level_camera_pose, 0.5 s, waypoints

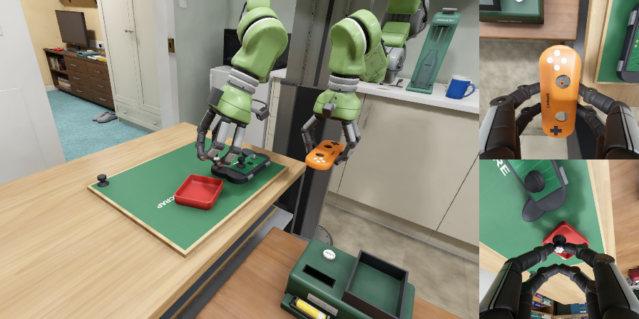R -46 255 484, -35 92 -19, 49 1 -87, 12, tips 18 -14 146, 18 15 145, -18 5 143, -18 -6 143. L 224 267 562, 0 100 0, -82 0 57, 49, tips 18 32 146, 18 -33 146, -18 -33 146, -18 33 146. Base. Camera 346, 3 47 88, 100 -6 0
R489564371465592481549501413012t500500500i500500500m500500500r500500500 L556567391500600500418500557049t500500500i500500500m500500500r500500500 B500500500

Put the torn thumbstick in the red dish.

R481568361464591483543500410000t500513495i500481492m500490496r500509495 L556567391500600500418500557034t500471490i500542483m500542482r500458483
